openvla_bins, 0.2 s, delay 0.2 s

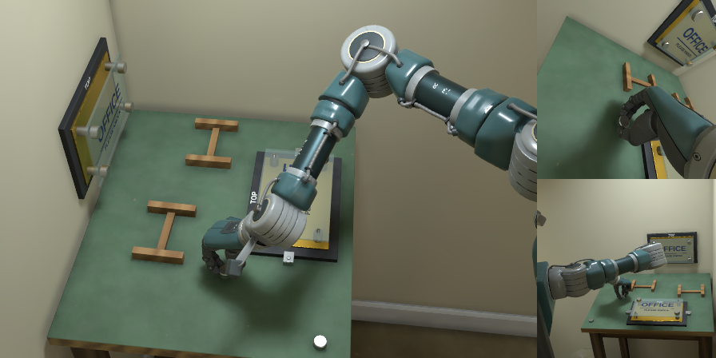R -83 169 1260, -1 68 73, -84 -40 36, 18, tips 14 28 124, 24 60 126, 7 62 125, -10 40 63, -21 39 57. Base. Camera 1919, 1 -68 -73

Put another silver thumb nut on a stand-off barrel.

139 90 135 129 97 95 7 129 129 128 127 127 128 127 127 128 128 128 127 128 128 127 128 128 128
